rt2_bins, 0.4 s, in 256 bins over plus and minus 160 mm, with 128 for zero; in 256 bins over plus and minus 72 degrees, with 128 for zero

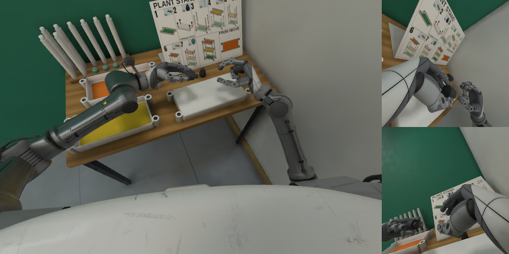R 565 -165 158, 33 91 -24, 83 -16 53, 28, tips 15 29 134, 26 72 135, 7 73 135, -11 44 69. L 566 -36 165, -23 -97 -7, -94 20 28, 27, tips 15 -26 134, 25 -69 135, 7 -70 135, -11 -45 63. Base. Head -6 61. Camera 118 -7 589, 48 -5 -88, -10 -100 0

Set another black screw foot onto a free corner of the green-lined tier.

0 155 110 118 102 138 117 186 128 128 128 128 128 128 128 128 128 128 128 129 133 144 121 156 125 130 225 128 124 127 128 130 128 128 130 127 128 128 127 128 128 128 128 128
